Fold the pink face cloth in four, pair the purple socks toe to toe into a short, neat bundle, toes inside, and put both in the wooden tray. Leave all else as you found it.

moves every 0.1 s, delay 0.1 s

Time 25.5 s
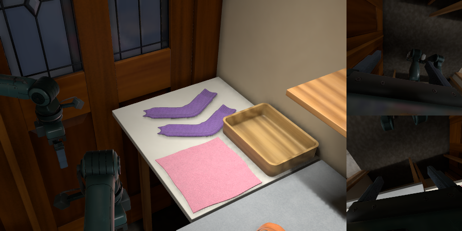C537 R470682375500600499457501590110e474638301 L420692454500600499543499410110e345638465

hold
B503501499
B511504497
B521508494
B531511490
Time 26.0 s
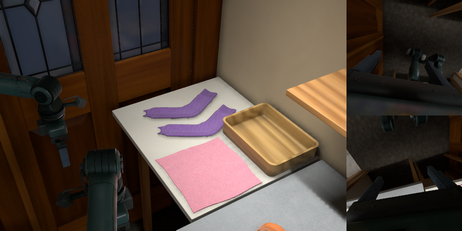C537 R474682378500600499458500591110e477638304 L424692457500600500542500409110e350638469

B541514487
B548516485
B554519484
B558520482
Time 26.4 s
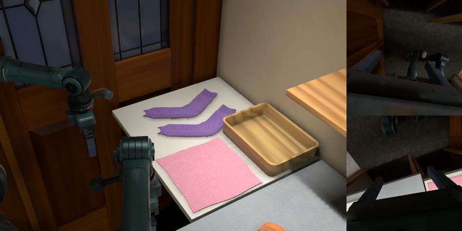C537 R491682388500600499462500593110e491638314 L445692469500600499538499408110e371638485

B561521481
B562521481
B560520481
B557519482
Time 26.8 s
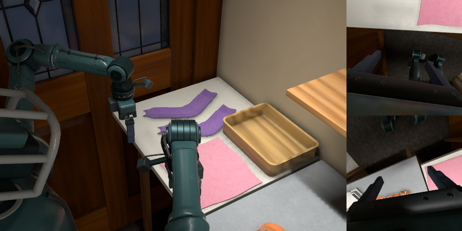C537 R515682401499600499468501595110e510638327 L473693485500600499533499406110e401638504

B552518484
B546516486
B537513488
B528510491
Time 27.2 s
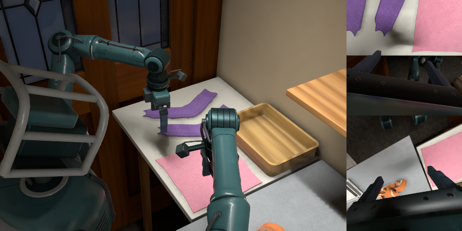C537 R533683410499600499472501596110e525638336 L495693495500600499529499404110e424638518

B519507494
hold
hold
hold
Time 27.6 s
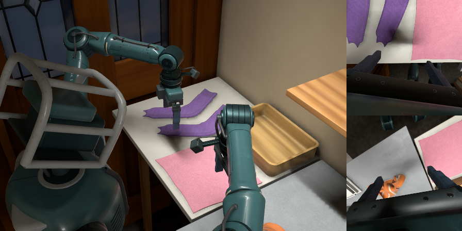C537 R537682411499600499473501596110e528638338 L500692497500600499528499404110e429638521

hold
hold
hold
hold
hold
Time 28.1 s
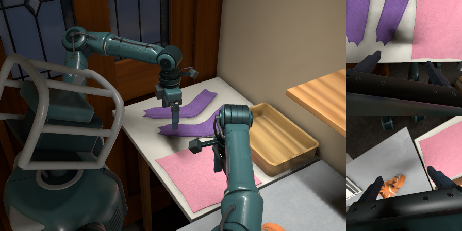C537 R537682411500600499473501596110e528638338 L500692497500600499528499404110e429638521

L499500501
L497499504
L495499507500499499500
L493499509500498499500e489504502
L491499511500498499500e486504501
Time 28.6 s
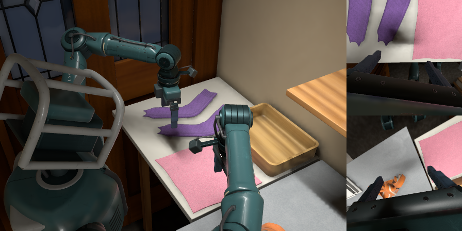C537 R537682411499600499473501596110e528638338 L499692499501600499529499404110e426640522

L489500512499498499500e484507502
L487501513499499499500e482510503
L486502513499499498500e481514504
L486503512498499498500e481518505
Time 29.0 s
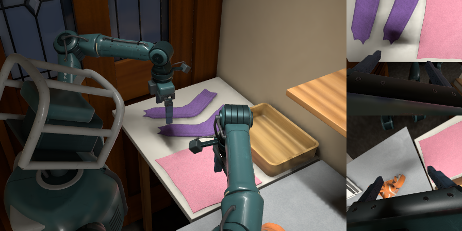C537 R537682411499600499473500596110e528638338 L493692505503600498531497405110e418645523

L486505510497500498500e483521505
L488507508497501498500e485522505
L489509506496502499500e488524505
L491510503496504499500e491525505
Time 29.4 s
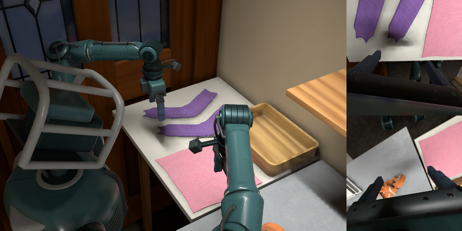C537 R537682411499600499473500596110e528638338 L488695509507600493530491405110e411655526

L494511499496506498500e494527505
L497511495497507498500e498529506
L500511493497508498500e503529506
L503511490497510498500e508528506
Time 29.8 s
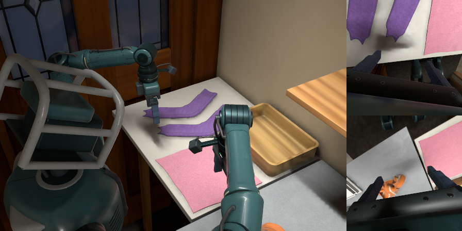C537 R537682411500600499473500596110e528638338 L486700508509599486520485403110e410668528

L505510487498511498500e512525506
L507507486499512498500e516523505
Re500499501 L509505485500513498500e520520504
L511504484501514498500e522515505
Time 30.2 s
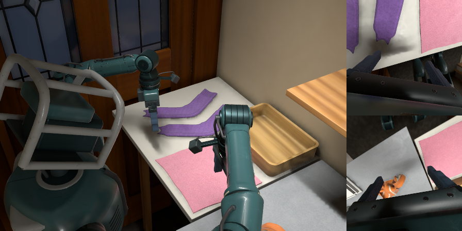C537 R537682411500600499473501596110e528638338 L488703503509598482503482402110e417678530

L511501484502514498500e523512503
L510500484503513498500e523508502
L510499485503512498500e523505501
L509498486504511499500e522502501
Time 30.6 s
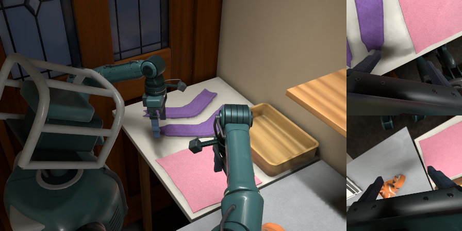C537 R537682411500600499473501596110e528638338 L493704495508598484481486403110e427682531

L508497488504510499500e521501500
L507497490504509499500e517499500
L506497492504508499500e514498500
L505497494503506499500e510498500
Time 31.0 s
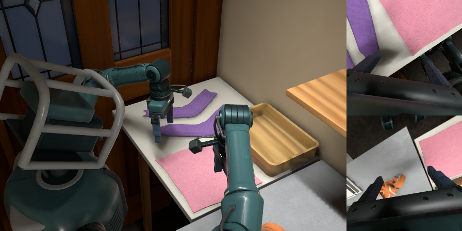C537 R537682411500600499473501596110e528638338 L496703491508599489467492406110e435682531

L503498495502505499500e508497499
L502499497502503500500e505497500
L501499498501501500500e503499500
hold
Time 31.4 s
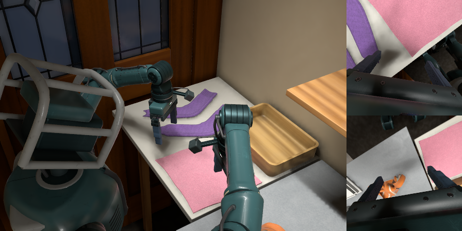C537 R537682411500600499473501596110e528638338 L498702489508599492461496408110e438681531

hold
hold
R494511509501515502487 L499504497500508499487
R487523517502530505474 L498508494499515497474
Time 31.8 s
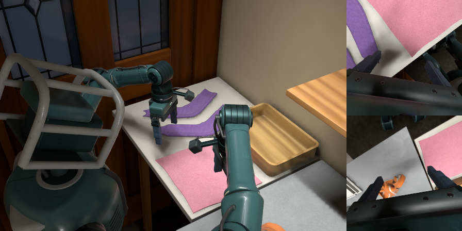C537 R536684413498600500482500598108e529639339 L497703488508599492457496410109e437681531

R484527520502535506500 L497509493499517497500
R484526520503535506472 L497508492499518497471
R485526520503535505500e500501509 L497508492499518497500
R485526520503535505477e499499510 L497508492499518498476
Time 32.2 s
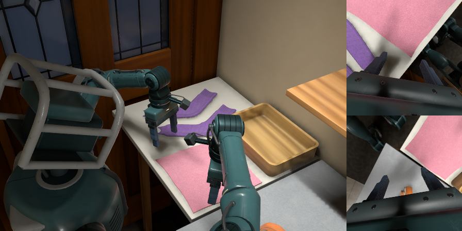C537 R529696422492599506535497594072e530640343 L496706485510599488434498425073e434682531

R485525521503535506500 L497509492499518498500
R485526520503535506482 L498509492499517497481
R485526520502535505500 L498508493499517497500
R486524519502533505500 L497508493499516498500
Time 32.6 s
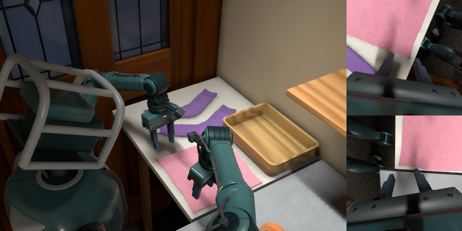C537 R522708431490598515578499562045e530641348 L495710481510598484416500446045e432683531

R491514511502520504500 L498505496499510499500
R497504503501507501500
R500500500
hold
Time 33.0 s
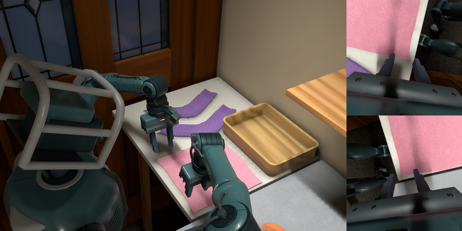C537 R520711434490598518588500547045e530641350 L494712480510598482411500453045e431683531

R500502500 L500502500
R500513499 L499512497
R499524497 L498523495500500499500
R499526497 L498526496
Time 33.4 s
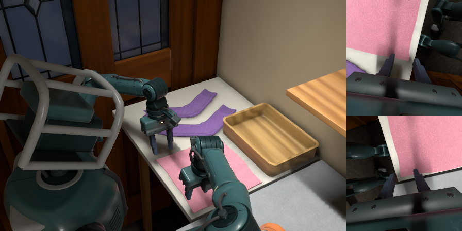C537 R520717433490598518588500547045e531643351 L494717479510598482412500453045e430684531

R499523498 L498522497
R499518499 L499517498
R500513500 L500512500
R500509500 L500508500
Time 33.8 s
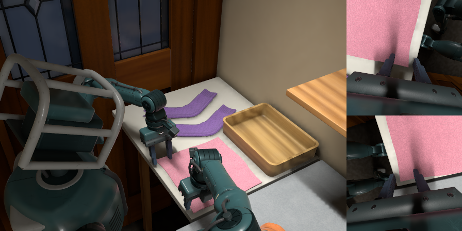C537 R519725433490598518588500547045e532646352 L494725478510598482412501453045e428685531

R500506500 L499505500
R500504500 L499505500
R500505500
R500505500500500501500
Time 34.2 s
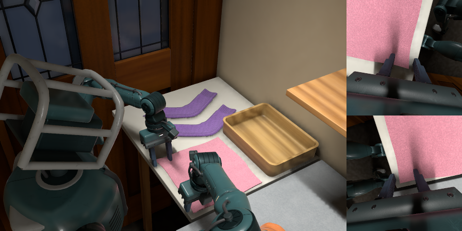C537 R519727433491598519588500547045e532647352 L494726478512598482412502453045e427684531

R500505500500500501489 L500504500500500501488
R502505501 L502504501
R504505502499500501478 L503504502499500502479
R506504503 L503504502
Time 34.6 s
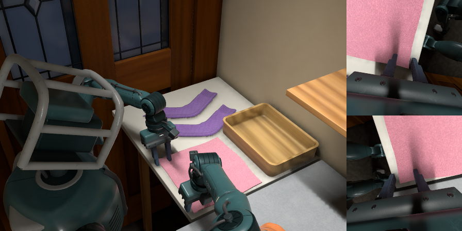C537 R520727433490598519588500547044e533648352 L495725479512598483412503453025e428685531

R506504503499500501467 L504504502499500502490
R506505503 L505504503499500501490
R504505502499500501490 L504504502500500501492
R503504501499500501490 L504504503500500501494
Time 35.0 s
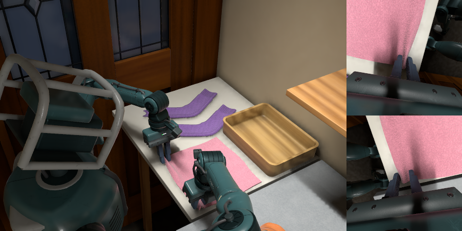C537 R523727434490598519588500547023e533649353 L497725480512598482412502453007e429686531

R505505502499500501490 L504504502
R504505502499500501490 L503504502
R500505500499500501494
R500505499500500500494 L501504501
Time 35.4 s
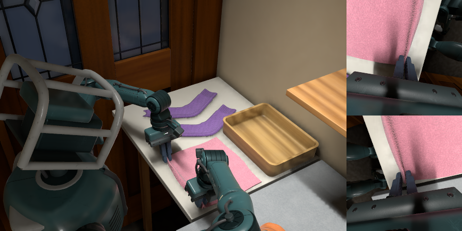C537 R524727435490598519588500547007e533649354 L498725480511598482412502453005e430686531

L501504501500499501490
hold
L501504501500500501500
hold
R500505499499500501490
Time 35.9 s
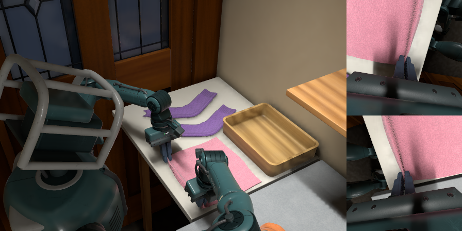C537 R524727435491598520588499547005e533649353 L498725480511598482412501453004e430686531

hold
R501502500 L502502501
R506489502 L507490504
R513474506 L514477508
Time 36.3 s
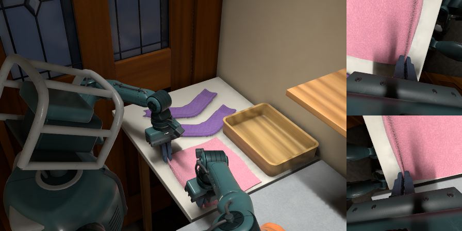C537 R524726435490598519588500547004e533649353 L498725481511598482412501453004e432687531

R521467510 L521472511
R526471513 L527474513
R532480516 L533481517
R536488518 L537488519
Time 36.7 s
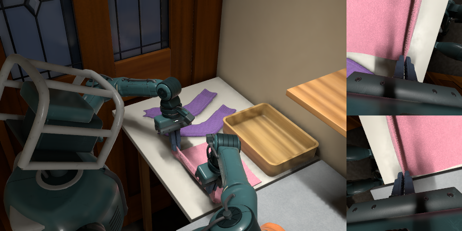C537 R534713440490598519588500547004e532648357 L509713486510598482412501453004e444688529

R537496519 L539496519
R536503519 L538503519
R533511517 L535512517
R530518515 L531518515
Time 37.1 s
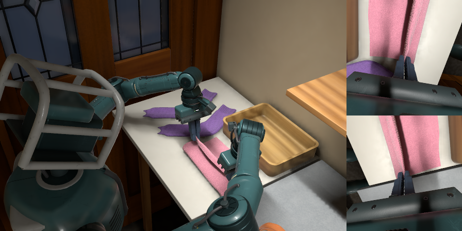C537 R550713448489598518588501547004e531655368 L525712494510598481412500453004e456690526

R524522512 L524522512
R518521509 L518522509
R510513505 L510514505
R503505502
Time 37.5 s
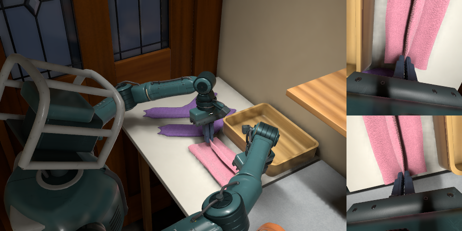C537 R560721453489598518588501547004e530663377 L535721499510598482412500453004e460692524

hold
hold
hold
hold
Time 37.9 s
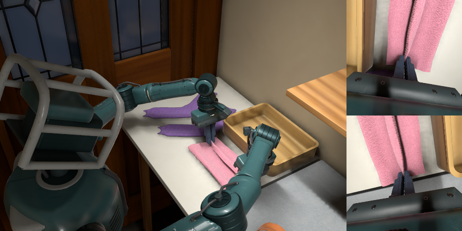C537 R560722453490598519588500547004e530663377 L535721499511598482412501453004e460692524

hold
L500501499
hold
hold
hold
R500500500500500500511 L500501500500500500511
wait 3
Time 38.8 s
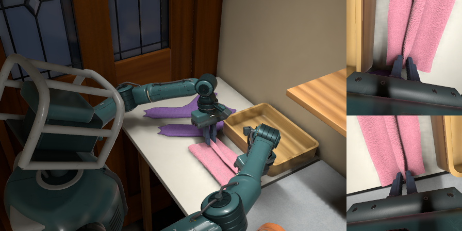C537 R560722453490598519588500547015e530663376 L535722499511598482412501453015e460693524

R500499500500500499515 L499498500500500500515
R499497500501500498500 L499496500501500498500
R497486498503500494518e503482486 L498487499503498494517
R493470495506500488500e503466471 L496472496506495488500
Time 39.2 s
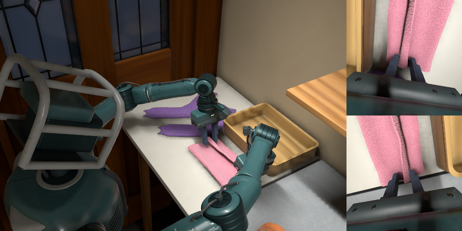C537 R560720453493598520588497547034e531659373 L535720499513598483412504453034e458692525

R486465487506500488510e502463462 L497468493506486489508
R480473478e500470463 L501479491501473496500e503491500
R478481471501500499508 L506491488496464501506
R475484466 L508494485495461502500
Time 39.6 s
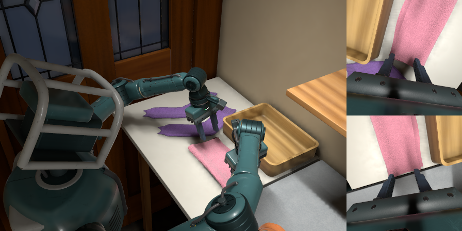C537 R553708446506596526587483546053e531645357 L535710496526596495431515429051e458688525

R471485461500499501508 L508494483495460503505e522497491
R469486456 L509495481495460503500e521488492
R467488452499500501507 L511496479495461502506e523483490
R465489448 L512496477495461502500e524481488
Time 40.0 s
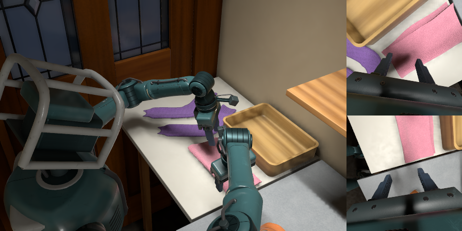C537 R540701428505596527587482546069e528638336 L539708488523597503483507402062e468684521

R463491444499500501508 L512497476495460502506e524476487
R461493440e478497441 L513497474495460502500e525478484
R469496452e481499454 L510497479496470502500e520485485
R485498477 L505499490498486501500e509493493
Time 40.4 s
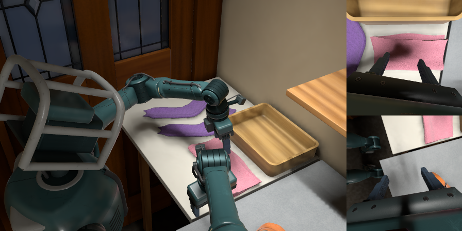C537 R524697404506596527587482546080e519636312 L544706477516598508541501409070e479675514

Le501497499
hold
hold
R500500500
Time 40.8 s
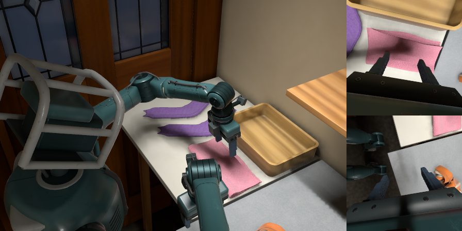C537 R522696401505596526587483546080e519636311 L545706476515599508547500412070e479675514

hold
hold
L498500502 B500498500
L497500506 B501494500
L496500508 B502491500
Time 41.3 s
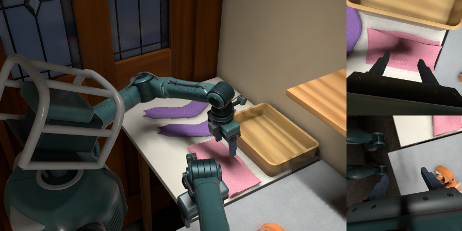C537 R522697400505596526587483546080e519636311 L544706476515599508547500412070e478675514

L495500508 B503490500
L495500508 B503490500
L496500506 B502492500
hold
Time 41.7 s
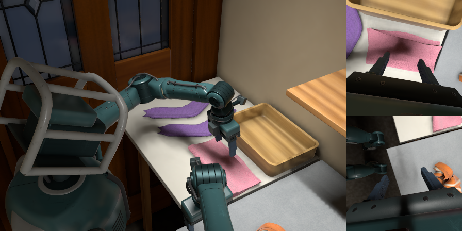C537 R525697397505596526587483546080e522636307 L545706476515599508547500412070e478675512

hold
L500501501
hold
hold
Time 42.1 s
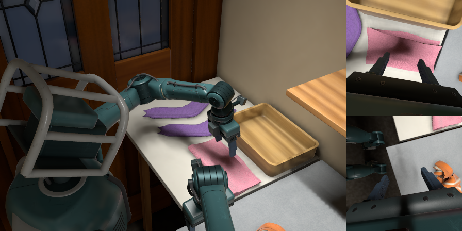C537 R525697396505596526587483546080e522636307 L545706476515599508547500412070e478675512

hold
L499504500500500501500
L497516498498499503500
L496526496497499506500
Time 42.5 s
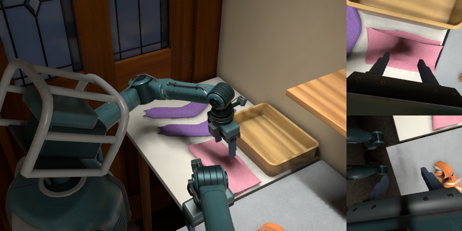C537 R525697396505596526587483546080e522636307 L544709475513599507547500412070e478677512

L496528497496499507500
L497525497496499506500
L497522498497498506500
L498519499497499506500
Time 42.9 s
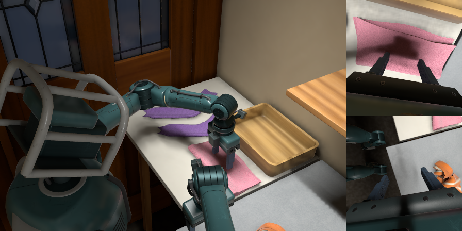C537 R525697396505596526587483546080e522636307 L543720474503600502549500413070e478682512

L499515499
L500511499
L500508500
L500506500
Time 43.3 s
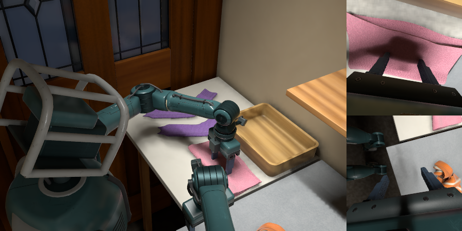C537 R525696396505596526587483546080e522636307 L542725474500600500549500413070e479684511

hold
L500505500500500501490
L500505500500500501490
L500505500500500500490
L499505500500500500490
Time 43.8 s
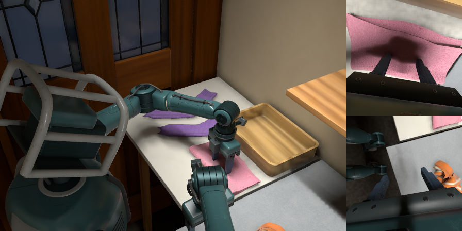C537 R525697396505596526587483546080e522636307 L543725474500600500549500413057e479684511

L499505501500500501490
L500504501501500501490
L500505500501500500490
L500505500500500500490
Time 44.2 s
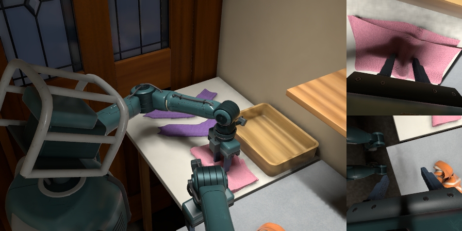C537 R525697396505596526587483546080e522636307 L543725474500600500549500413038e479684511

L499504501500500501490
L499505501500500501490
L499505501500500500490
L500505501500500500490
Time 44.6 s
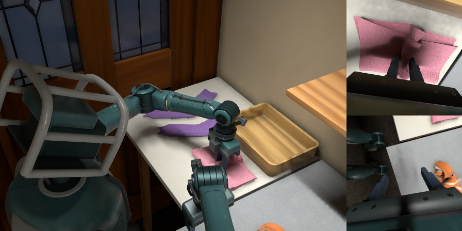C537 R525697396505596526587483546080e522636307 L543725474501600500549499413020e479684511

L500505501500500501490
L499505501501500501492
L499505500501500501494
L500505500500500501495
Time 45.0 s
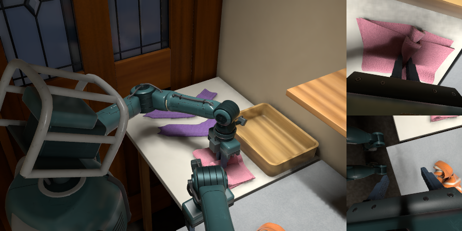C537 R525697396505596526587483546080e522636307 L543724474501600500549500413010e479684511

L500505501500500501495
L499505501500500500495
hold
hold
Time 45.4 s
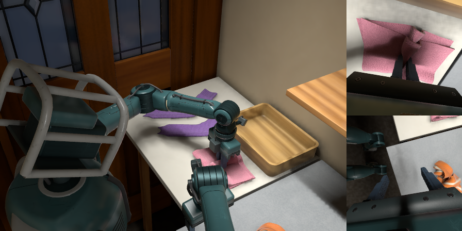C537 R525697396505596526587483546080e522636307 L543724474501600500550499413009e479684511

L503485501492500496500
L506466500483500491500
L507456498478500488500
L508455492476501487500
